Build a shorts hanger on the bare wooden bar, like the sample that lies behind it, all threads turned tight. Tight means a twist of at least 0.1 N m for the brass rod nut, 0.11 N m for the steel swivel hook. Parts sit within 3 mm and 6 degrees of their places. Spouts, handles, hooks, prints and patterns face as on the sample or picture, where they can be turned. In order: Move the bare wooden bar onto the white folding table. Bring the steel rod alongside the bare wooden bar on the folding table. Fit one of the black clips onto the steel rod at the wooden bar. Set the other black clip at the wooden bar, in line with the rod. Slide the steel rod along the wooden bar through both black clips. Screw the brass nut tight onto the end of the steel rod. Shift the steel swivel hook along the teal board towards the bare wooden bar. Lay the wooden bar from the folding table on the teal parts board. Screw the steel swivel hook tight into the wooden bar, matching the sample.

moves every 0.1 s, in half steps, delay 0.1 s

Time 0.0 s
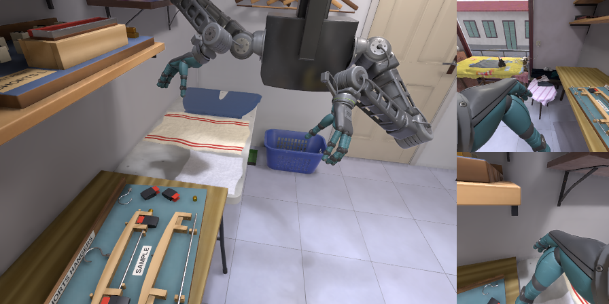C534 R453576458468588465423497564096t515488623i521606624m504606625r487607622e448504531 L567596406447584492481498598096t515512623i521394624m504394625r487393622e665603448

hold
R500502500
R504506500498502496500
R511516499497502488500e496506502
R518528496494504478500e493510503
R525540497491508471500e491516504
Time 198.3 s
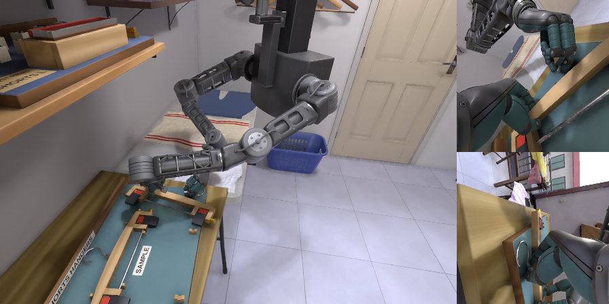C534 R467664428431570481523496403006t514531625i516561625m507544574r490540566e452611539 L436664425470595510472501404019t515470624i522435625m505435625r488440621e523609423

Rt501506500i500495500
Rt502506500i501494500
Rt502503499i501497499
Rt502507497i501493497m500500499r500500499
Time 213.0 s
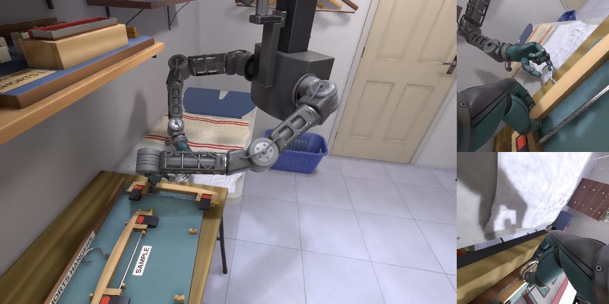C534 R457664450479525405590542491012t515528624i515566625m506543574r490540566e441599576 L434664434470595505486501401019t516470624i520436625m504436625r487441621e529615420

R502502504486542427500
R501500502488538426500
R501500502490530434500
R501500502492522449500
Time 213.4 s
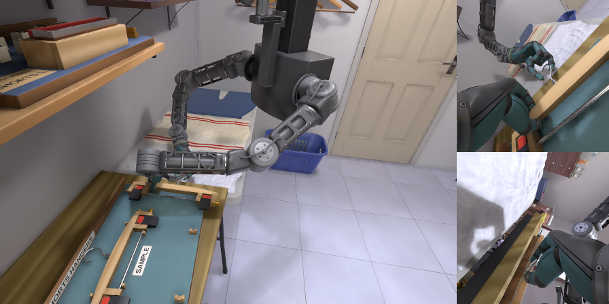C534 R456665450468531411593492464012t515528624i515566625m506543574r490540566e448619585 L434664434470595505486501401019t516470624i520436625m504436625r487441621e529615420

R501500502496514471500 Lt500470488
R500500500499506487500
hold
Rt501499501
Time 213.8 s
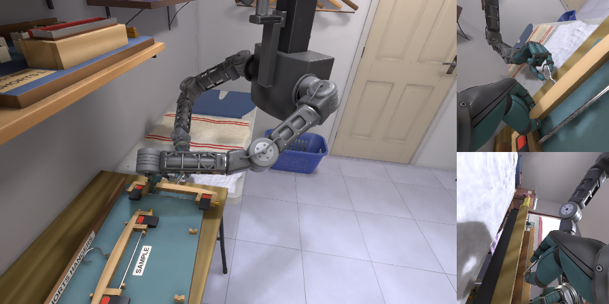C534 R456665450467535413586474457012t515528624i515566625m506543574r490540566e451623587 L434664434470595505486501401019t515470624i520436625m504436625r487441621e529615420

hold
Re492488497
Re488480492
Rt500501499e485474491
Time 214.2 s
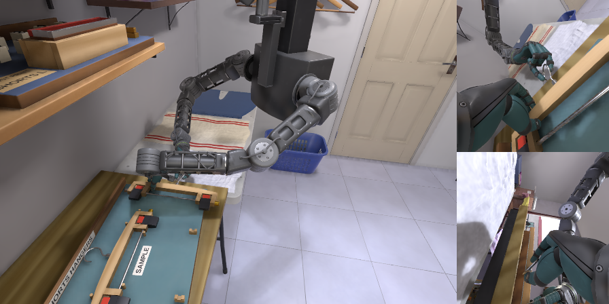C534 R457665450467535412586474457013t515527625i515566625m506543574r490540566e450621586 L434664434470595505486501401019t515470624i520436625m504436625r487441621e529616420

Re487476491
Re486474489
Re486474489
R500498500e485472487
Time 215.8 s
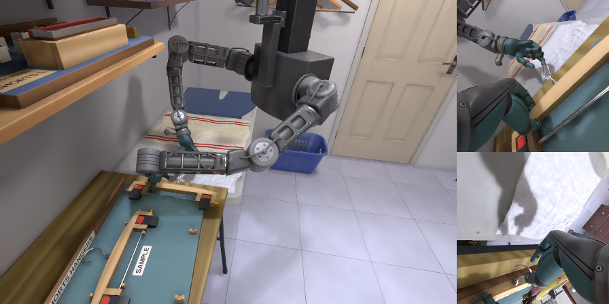C534 R458661460488528405563577514012t515528624i515566625m506543574r490540566e442564564 L434664434470595505486501401019t515470624i520436625m504436625r487441621e529615420

R504500498506494519500
R502500499506494519500
R501498497506492519500
R502498499505492520500
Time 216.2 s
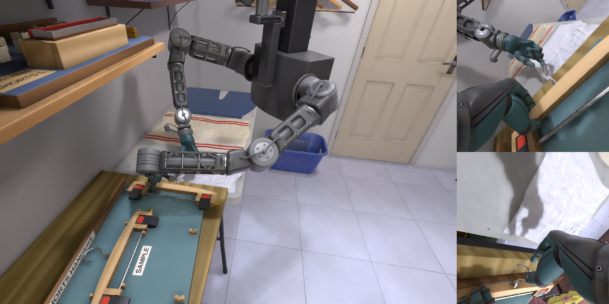C534 R458662460488530405552583520012t515528624i515566625m506543574r490540566e444559559 L434664434470595505486501401019t515470624i520436625m504436625r487441622e529615420

R502498499505494520500e513478476
R500500500505494520500
R500500500509488540500e512486477
R504500498514478568500
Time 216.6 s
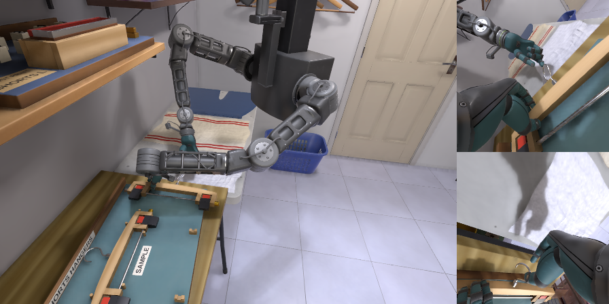C534 R458661460488532406539589525012t515528624i515566625m506543574r490540566e447554554 L434664434470595505487501401019t515470624i520436625m504436625r487441622e529615420

R506502499514474588500e516498453
R506502499510472594500e500532462
R505502502506472594500e481572482
R503502501502470596500e472598495
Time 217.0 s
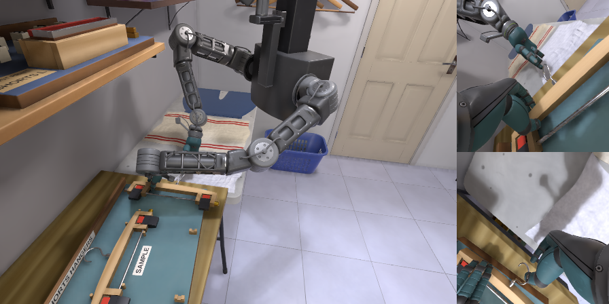C534 R459662460486533406482592535012t515528624i515566625m506543574r490540566e449554547 L434664434470595505486501401019t515470624i520436625m504436625r487441622e529615420

R500504500499466595500e469614510
R500504500499462593500e473620523
R496502502500458590500e476608539
R496502502501454590500e483596554 Le498496501
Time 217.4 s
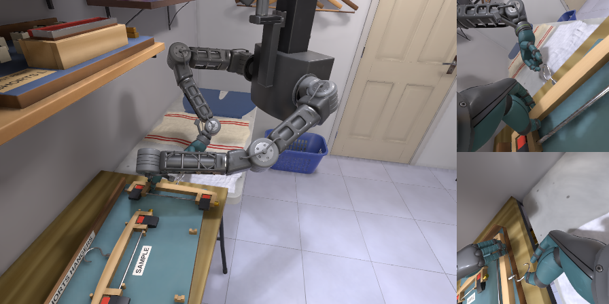C534 R459662460490526404423559524012t515528624i515566625m506543574r490540566e444575548 L434664434470595505486501401019t515470624i520436625m504436625r487441622e529616420

R496502502502456581500e487578559
R497502503503464565500e492552550
R497502503503478540500
R498500501502490519500
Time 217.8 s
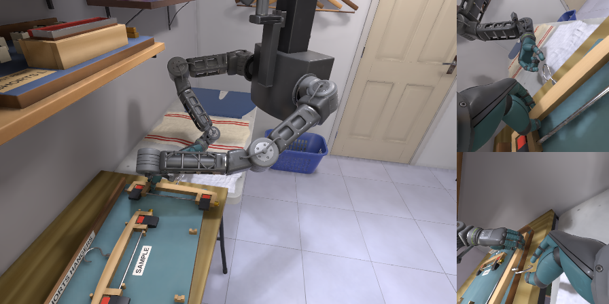C534 R459662460506527404400504496012t515528624i515566625m506543574r490540566e441591558 L434664434470595505487501401019t515470624i520436625m504436625r487441622e529615420

hold
hold
R496508477500504496500
R494516454499508489500
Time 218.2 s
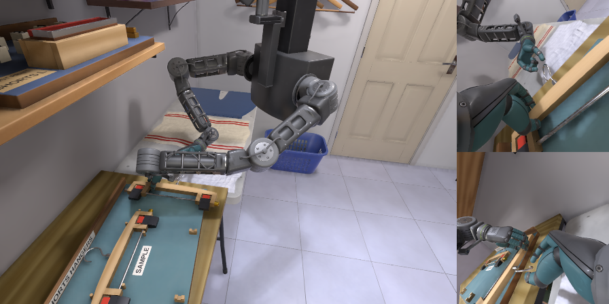C534 R459662460506528404400500493012t515528624i515566625m506543574r490540566e441591557 L434664434470595505486501401019t515470624i520436625m504436625r487441622e529615420

R496516447498518472500
R497512460495528452500
R499506478494540428500
R503502492495548412500
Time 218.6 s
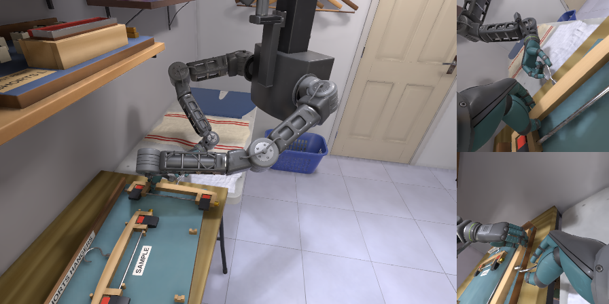C534 R457665450499525403403525508012t515528624i515566625m506543574r490540566e443597553 L434664434470595505486501401019t515470624i520436625m504436625r487441622e529615420

R504498498498550404500
R502496499499546402500
R502498499497540398500
R498498501496534396500
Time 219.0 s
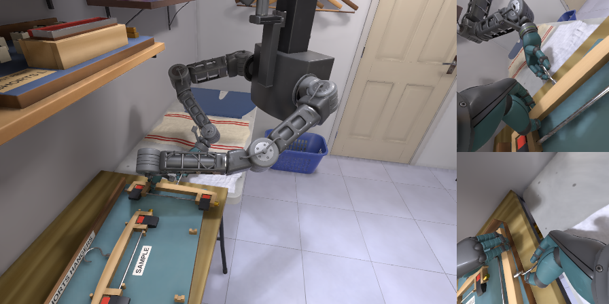C534 R457665450485528405439573531012t515528624i515566625m506543574r490540566e442598557 L434664434470595505487501401019t515470624i520436625m504436625r487440622e529615420

R496498502493530398500
R499500503488530398500
R499502503482530398500
R499504503476532399500
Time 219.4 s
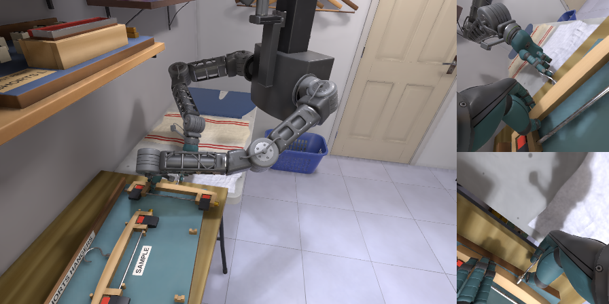C534 R457664450486534407520593531012t515528624i515566625m506543574r490540566e441600570 L434664434470595505486501401019t515470624i520436625m504436625r487440622e529615420

R499504503472536401500
R501506502471540403500
R503506501472544405500
R505506502472548405500
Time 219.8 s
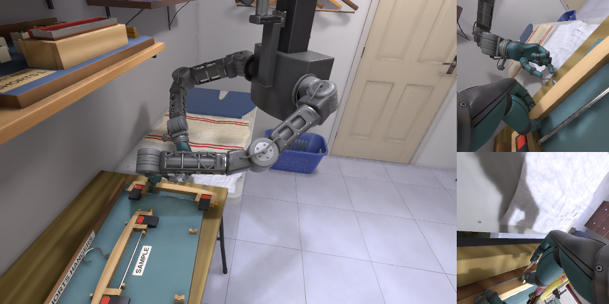C534 R457664450484527405575566506012t515528624i515566625m506543574r490540566e444609579 L434664434470595505486501401019t514470624i520436625m504436625r487440622e529615420

R507504501476552405500
R507502501482550407500
R506500499487540418500e566584525
R506500499490528434500e566576514
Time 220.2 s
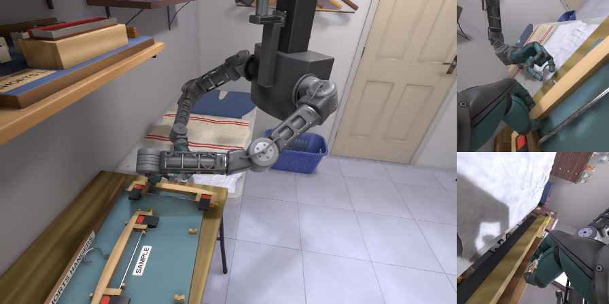C534 R456665450467529410593497465012t515528624i515566625m506543574r490540566e458632589 L434664434470595505486501401019t514470624i520436625m504436625r487440622e529615420

R504500500493514461500
hold
R502498499
R504500498500500500500
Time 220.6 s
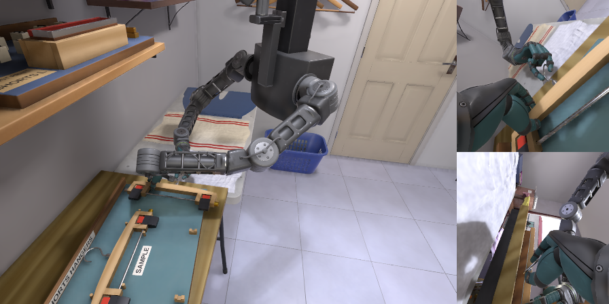C534 R456665450466534412586474457012t515528624i515566625m506543574r490540566e463638590 L434664434470595505487501401019t514470624i520436625m504436625r487440622e529615420

hold
hold
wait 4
R503500501
hold
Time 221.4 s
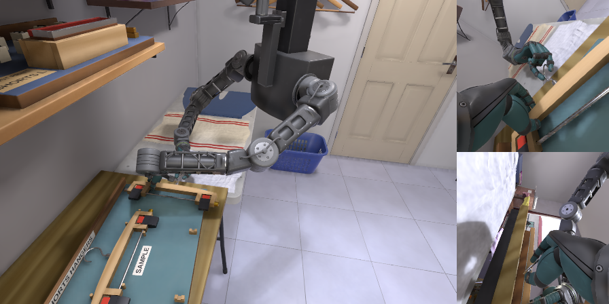C534 R457665450466534412586474457012t515528624i515566625m506543574r490540566e463638589 L434664434470595505486501401019t514470624i520436625m504436625r487440622e529615420

hold
R500500500
R502498504501496513500t500500501
R502496510505488535500
R501496517508474560500
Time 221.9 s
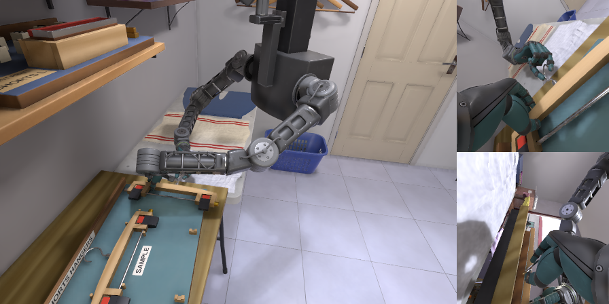C534 R457665451466533412589480458012t515528625i515566625m506543574r490540566e461636590 L434664434470595505486501401019t514470624i520436625m504436625r487440622e529615420

R500494524512460580500
R501492526517452591500t500500499e442420498
R500490529523448593500e441410492
R498490525527450593500
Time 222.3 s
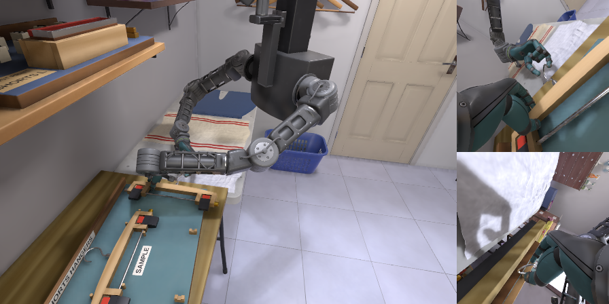C534 R458663454473524407594528480012t515528625i515566625m506543574r490540566e454626591 L434664434470595505486501401019t514470624i520436625m504436625r487440622e529615420

R501490522530454594500
R501492513531458596500
R502496505529464597500
R502498499523468599500
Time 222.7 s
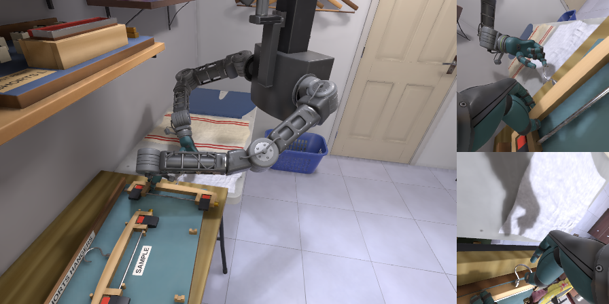C534 R458662459488531406548585522012t515528624i515566625m506543574r490540566e444608584 L434664434470595505486501401019t514470624i520436625m504436625r487440622e529615420

R504500498520470601500
R504500498514470603500
R504500498510470603500
R504502498505466603500
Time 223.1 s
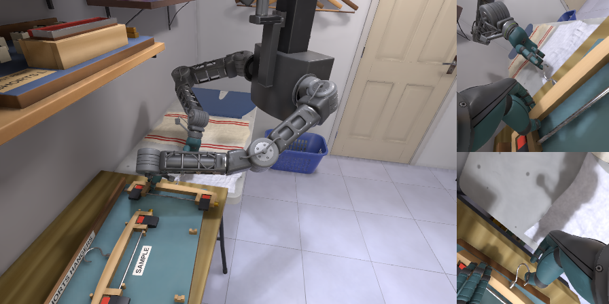C534 R459662459484533407475590536012t515528624i515566625m506543574r490540566e442606573 L434664434470595505486501401019t514470624i520436625m504436625r487440622e529615420

R502504499502462600500
R501506502502456600500
R499504503503452598500
R498502501503452589500
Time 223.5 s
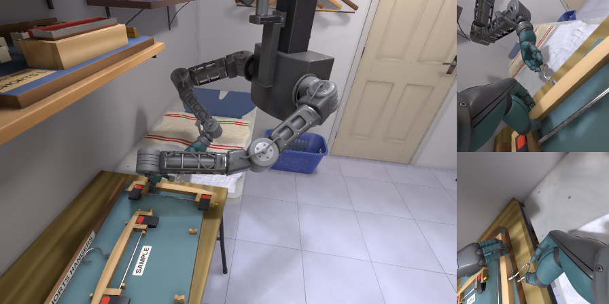C534 R459662459489526404421556524012t515528624i515566625m506543574r490540566e443606569 L434664434470595505486501401019t514470624i520436625m504436625r487440622e529615420

R497500499505458573500
R497502488505470550500
R495508469
R495512456499504494500
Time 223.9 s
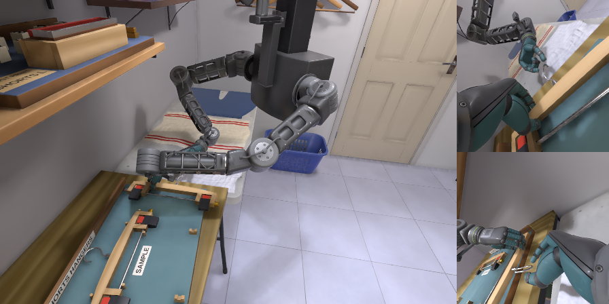C534 R459662458504527404400507498012t515528624i515566625m506543574r490540566e442603568 L434664434470595505486501401019t514470624i520436625m504436625r487440622e529615420

R495514456496520467500
R499510470493534442500
R502504486494546419500
R505498496497550407500
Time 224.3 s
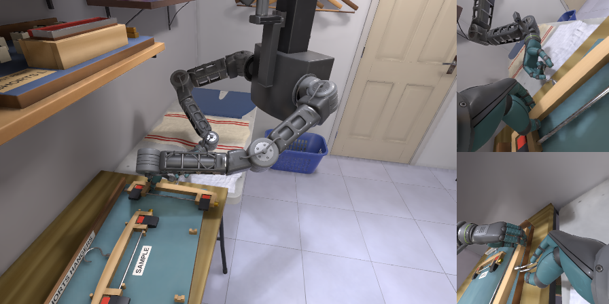C534 R457665450496524403406532512012t515528624i515566625m506543574r490540566e444609562 L434664434470595505486501401019t514470624i520436625m504436625r487440622e529615420

R504496500499546402500
R503496501498542400500
R498498501497538398500
R498500501495534397500
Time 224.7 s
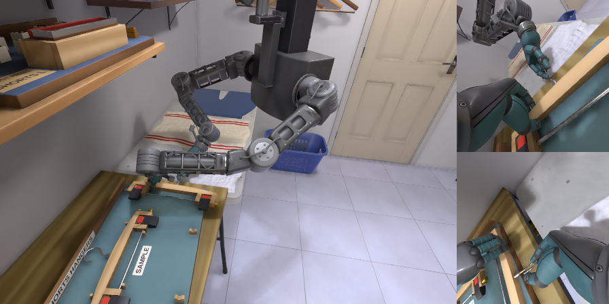C534 R458664450484530406456583534012t515528624i515566625m506543574r490540566e444610565 L434664434470595505486501401019t514470624i520436625m504436625r487440622e529615420

R498500501490530397500
R499502503484528397500
R501502502478530398500
R501504502474534400500
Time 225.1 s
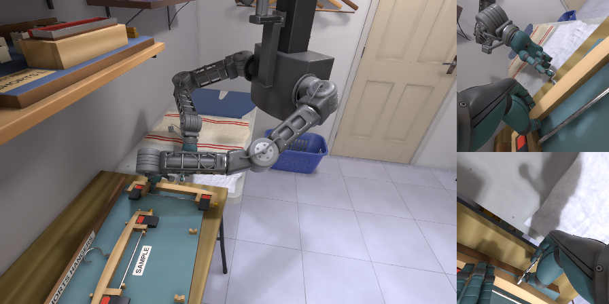C534 R457664450487533407530591528012t515528624i515566625m506543574r490540566e445613575 L434664434470595505486501401019t514470624i520436625m504436625r487440622e529615420

R503504501471538403500
R503504501471542403500
R505504502472546405500i499500500
R505504502475550406500
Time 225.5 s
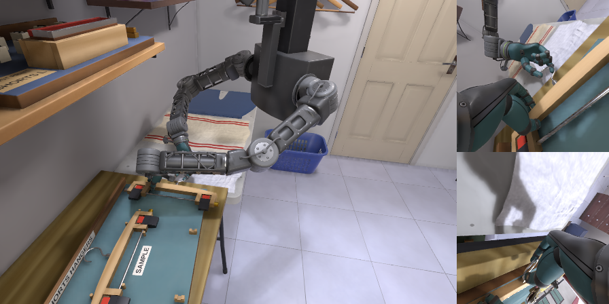C534 R457664450480526405586552496012t515528624i515566625m506543574r490540566e452625584 L434664434470595505486501401019t514470624i520436625m504436625r487440622e529615420

R506502499479552406500
R506500499484546413500
R504500500487534424500e549552515
R503500501492522449500
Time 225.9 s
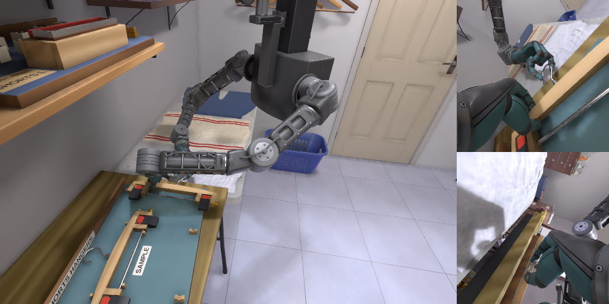C534 R457665450467530410593497464012t514528624i515566625m506543574r490540566e460636588 L434664434470595505486501401019t514470624i520436625m504436625r487440622e529615420

R502500499495510476500t501500501
hold
hold
Rt501501500
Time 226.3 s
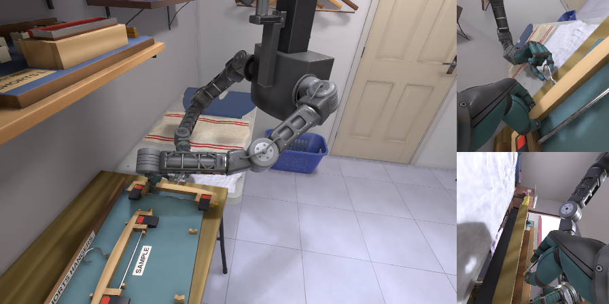C534 R457665450466534413586474456013t515527625i515566625m506543574r490540566e465640590 L434664434470595505486501401019t514470624i520436625m504436625r487440622e529615420

R502500504501494513500
R502498510503486536500
R503494516508474560500
R502492523512462580500
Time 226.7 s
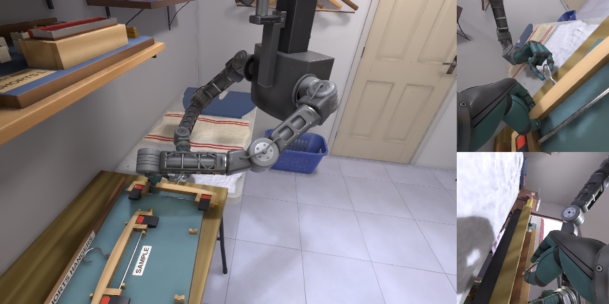C534 R457665451466531411590484460012t515528625i515566625m506543574r490540566e463638590 L434664434470595505486501401019t514470624i520436625m504436625r487440622e529615420

R500492529518452593500e441420501
R499492531524448595500e441414492
R499490527528450595500t499500500
R502492519531454596500
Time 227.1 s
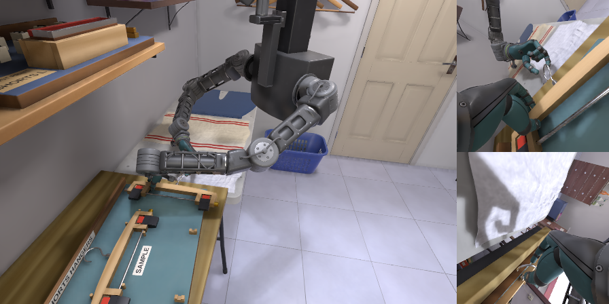C534 R458663457480524405586552495012t515528625i515566625m506543574r490540566e450620590 L434664434470595505486501401019t514470624i520436625m504436625r487440622e529615420

R503492512530460599500
R502494504528464599500
R502496499526468600500 Li501517494m501512494r500497502
R504500498522470602500
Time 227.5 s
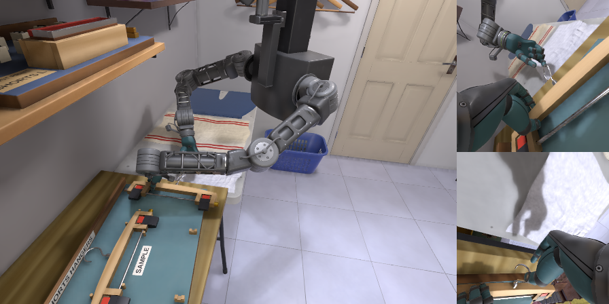C534 R458662459487532406530592527012t515528625i515566625m506543574r490540566e444611581 L434664434470595505486501401019t514470624i520436625m504436625r487440622e529615420

R504500498514472603500
R504502498508470604500
R504504498505466603500 Li498516494m500512494
R503504501503460602500
